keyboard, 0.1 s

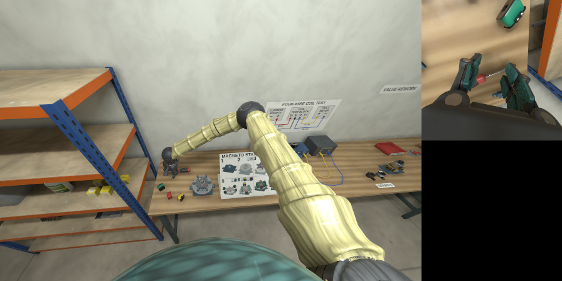R -271 804 578, -17 97 18, -86 -24 45, 51. Base. Camera 879, 0 66 75, 100 0 0

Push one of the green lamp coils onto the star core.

> a9 r3 s10 i3 q9 l1
